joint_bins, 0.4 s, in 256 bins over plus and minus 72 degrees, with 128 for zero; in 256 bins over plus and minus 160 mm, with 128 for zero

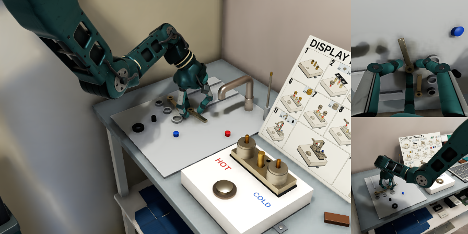R joints -20 22 70 -37 -78 -109, 527 96 16, 0 0 -100, -68 73 0, 33, tips 0 -25 152, 21 12 152, -21 12 152. Torso joints 802. Base. Camera -131 -602 693, 52 61 -59, 74 -67 -4

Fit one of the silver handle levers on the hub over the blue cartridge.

128 128 128 128 128 128 41 128 132 128 124 127 128 131 126 128 128 128 128 128
